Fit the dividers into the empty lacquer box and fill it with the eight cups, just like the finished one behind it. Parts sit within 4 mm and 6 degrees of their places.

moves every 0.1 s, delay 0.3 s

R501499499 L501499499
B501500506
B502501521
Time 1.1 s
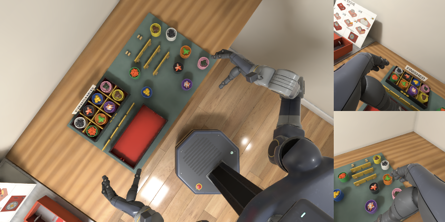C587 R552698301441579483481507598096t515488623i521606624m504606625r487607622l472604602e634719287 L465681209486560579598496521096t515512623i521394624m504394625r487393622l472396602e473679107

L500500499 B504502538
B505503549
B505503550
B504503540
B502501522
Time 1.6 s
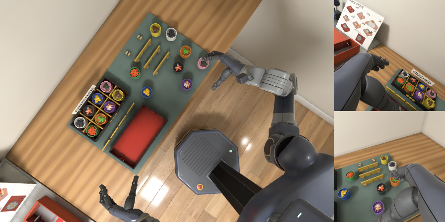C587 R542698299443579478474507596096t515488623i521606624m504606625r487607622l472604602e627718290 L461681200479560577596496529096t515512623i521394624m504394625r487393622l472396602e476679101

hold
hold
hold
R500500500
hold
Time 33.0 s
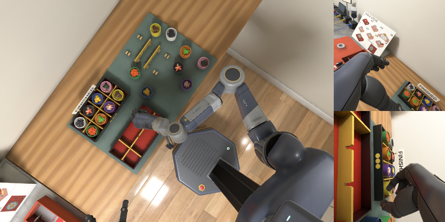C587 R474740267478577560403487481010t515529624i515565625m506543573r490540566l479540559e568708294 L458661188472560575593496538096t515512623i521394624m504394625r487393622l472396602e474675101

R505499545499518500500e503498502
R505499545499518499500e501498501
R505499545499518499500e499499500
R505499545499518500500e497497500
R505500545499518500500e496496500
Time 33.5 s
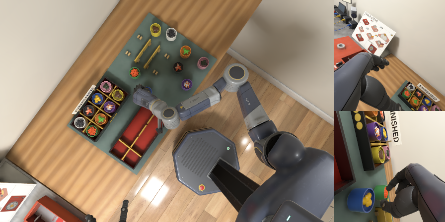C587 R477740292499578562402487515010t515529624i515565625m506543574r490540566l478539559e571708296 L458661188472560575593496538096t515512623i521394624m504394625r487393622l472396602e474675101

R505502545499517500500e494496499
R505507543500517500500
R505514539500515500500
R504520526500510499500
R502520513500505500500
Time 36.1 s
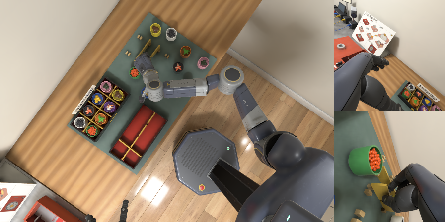C587 R482749326528580553419490558000t515539624i516555625m506543572r490540564l479540558e567708294 L458661188472560575593496538096t515512623i521394624m504394625r487393622l472396602e474675101

R501495460500481500500
R501499460500481500500m500500497r500501497l500501498e510502503
R501500460500481500500e509501503
R501500460501481500500m500500497r500501498l500501498e507501502
R501500461501481500500
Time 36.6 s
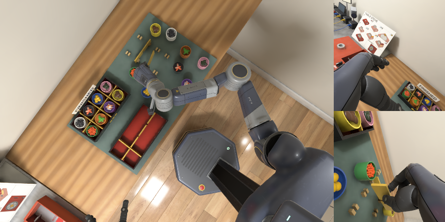C587 R481737310513580559407489534000t515540624i516555625m506544568r490540560l479540554e573706297 L458661188472560575593496538096t515512623i521394624m504394625r487393622l472396602e474675101

R501500461500482500500m500501498r499501498l500501498
R501500461499482500500
R501500461500481500500
R501499462500481500500e502497501
R501499461500481500500e501495502
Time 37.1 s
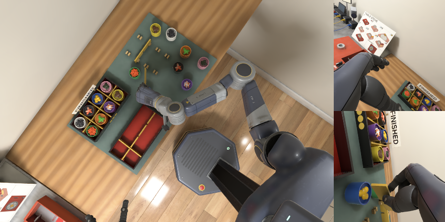C587 R480737289491579561401489499000t515540624i516555625m506544564r490542557l478541552e577707298 L458661188472560575593496538096t515512623i521394624m504394625r487393622l472396602e474675101

R501499462500481500500e499497501
R501500462500481500500e498498500
R501500461500481500500e496496500
R501500461500481500500e494494500
R500499462500481501500
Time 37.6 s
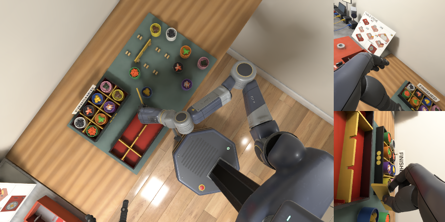C587 R478737267470578554407490464000t515540624i516555625m506545564r490542556l478542551e578706299 L458661188472560575593496538096t515512623i521394624m504394625r487393622l472396602e474675101

R500499462500481501500
R501501463500482500500
R501503466500483500500
R500507473500486500500
R500511481500490500500
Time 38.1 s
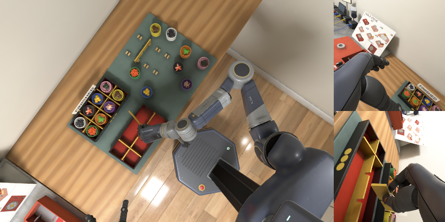C587 R477737245453578541426489434000t515540624i516555625m506545564r490542556l478542551e574704298 L458661188472560575593496538096t515512623i521394624m504394625r487393622l472396602e474675101

R501508491
hold
hold
R501499500
R501500500
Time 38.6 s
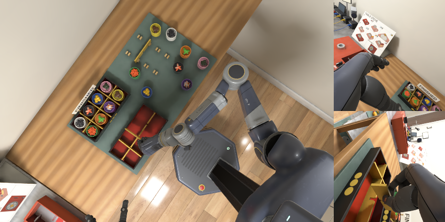C587 R476741232445578530442490419000t515540624i516555625m506545564r490542556l478542551e570703297 L458661187472560575593496538096t515512623i521394624m504394625r487393622l472396602e474675101

R502503501499500502500
R503507502498501503500
R503507501498501502500
R501506500
R500505501e500500500
R500504500501500502500
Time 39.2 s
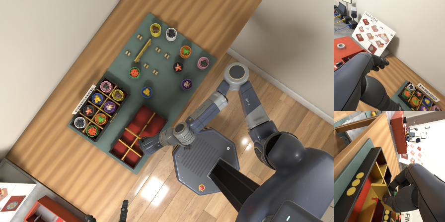C587 R476743233444577529441488420000t515540624i516555625m506545564r490542556l478542551e572707297 L458661187472560575593496538096t515512623i521394624m504394625r487393622l472396602e474675101

R501504500502500503500
R503504499503500504500
R503504499503500504500
R503504499
R502506499501502501500
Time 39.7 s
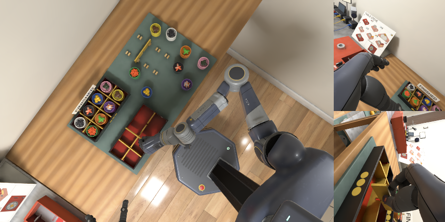C587 R476746233441575530442486420000t515540624i516555625m506545564r490542556l478542551e574710296 L458661188472560575593496538096t515512623i521394624m504394625r487393622l472396602e474675101

R501509499500503500500
R500510498499503499500
R500509499500503500500
R500508500500502500500
R501507500
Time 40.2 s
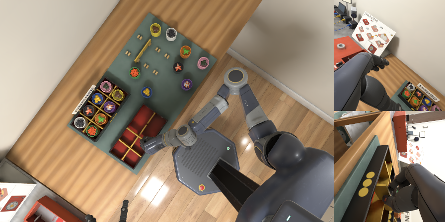C587 R477749233440572533440487421000t515540624i516555625m506545564r490542556l478542551e575716294 L458661188472560575593496538096t515512623i521394624m504394625r487393622l472396602e474675101

hold
hold
hold
R501488500
R501477500
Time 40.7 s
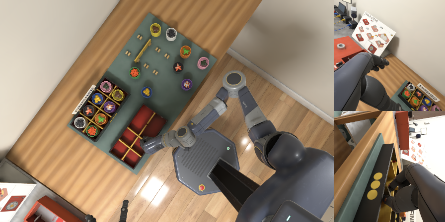C587 R476753232441573535438487423000t515540624i516555625m506545564r490542556l478542551e575720292 L458661188472560575593496538096t515512623i521394624m504394625r487393622l472396602e474675101

R501473500
R501475500
R502484499
hold
R501499500
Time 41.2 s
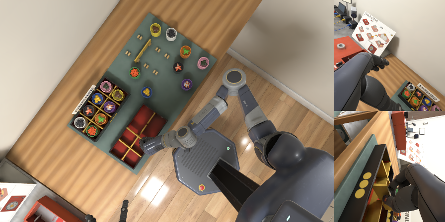C587 R476746232441573535438487423000t515540624i516555625m506545564r490542556l478542551e573716294 L458661188472560575593496538096t515512623i521394624m504394625r487393622l472396602e474675101

hold
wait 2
R501500502498498498500e500487505
R500501503497496495500
R501502502498496496500
R502503500499498499500
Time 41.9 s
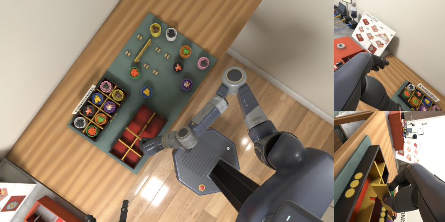C587 R476742232441573535438487423000t515540624i516555625m506545564r490542556l478542551e572713294 L458661188472560575593496538096t515512623i521394624m504394625r487393622l472396602e474675101

R501505500
R501505500
R501504500500500501500
R500504500501500502500
R501505500502500503500
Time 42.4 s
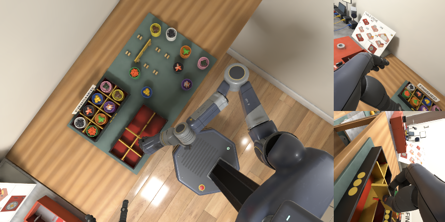C587 R476744233443577530441487420000t515540624i516555625m506545564r490542556l478542551e573708296 L458661188472560575593496538096t515512623i521394624m504394625r487393622l472396602e474675101

R503505499503500504500
R503504499503500504500
R502504499
R502506499500502501500
R501509499500504500500
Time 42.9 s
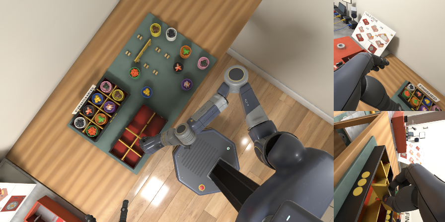C587 R476746233440574532442487420000t515540624i516555625m506545564r490542556l478542551e574713295 L458661188472560575593496538096t515512623i521394624m504394625r487393622l472396602e474675101

R500510499500504500500t502508498m500500499r500501500
R500509499500503500500
R501508500
R501507500
hold
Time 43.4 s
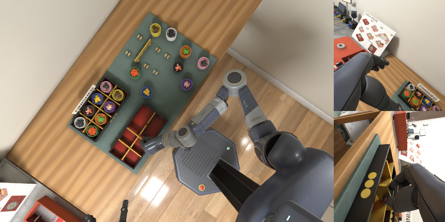C587 R476750232440572535438487422000t515540624i516555625m506545564r490542556l478542551e575720292 L458661188472560575593496538096t515512623i521394624m504394625r487393622l472396602e474675101

hold
hold
R501488500
R501477500
R501473499
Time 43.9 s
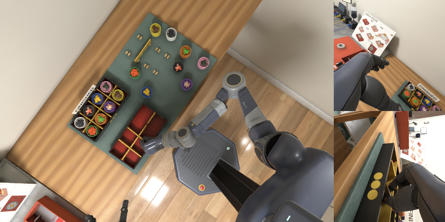C587 R476753232441572536438487423000t515540624i516555625m506545563r490543556l478542551e576722291 L458661188472560575593496538096t515512623i521394624m504394625r487393622l472396602e474675101

R501475500
R502484500
hold
R501499500
hold
